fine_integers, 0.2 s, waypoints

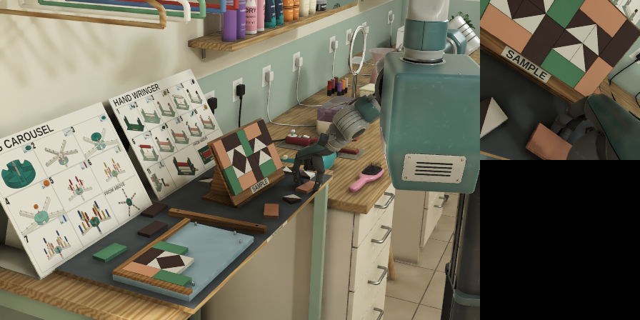R 244 -510 907, 3 -1 -100, 85 -53 3, 32, tips 14 20 125, 24 67 127, 6 67 125, -10 40 63, -21 39 58. Base. Camera 245 1249 1609, 10 -93 -34, -99 -11 1
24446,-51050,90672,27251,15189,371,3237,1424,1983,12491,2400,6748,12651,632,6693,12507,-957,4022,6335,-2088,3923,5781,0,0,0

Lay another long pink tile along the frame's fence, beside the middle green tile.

25921,-48578,94744,27162,15358,348,1636,1651,3534,12198,2266,5772,12417,622,6317,12394,-951,4014,5893,-2060,3926,5410,-25,-25,-1
